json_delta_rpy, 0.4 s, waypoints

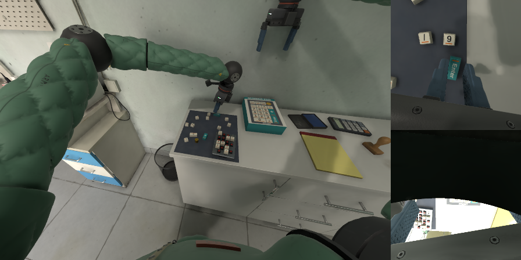R 741 -407 326, 0 0 -100, 0 -100 0, 110. L 717 -191 45, 10 18 -98, 85 -53 -1, 21. Camera 144 -14 466, 71 -7 -70, -11 -99 0

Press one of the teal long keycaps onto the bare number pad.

{"right": {"position": {"x": -0.1, "y": 0.1, "z": 0.0}, "rotation": {"roll": 0.0, "pitch": 0.1, "yaw": 0.0}}, "left": {"position": {"x": -0.6, "y": -0.2, "z": -14.4}, "rotation": {"roll": -0.1, "pitch": -0.1, "yaw": 0.0}}}
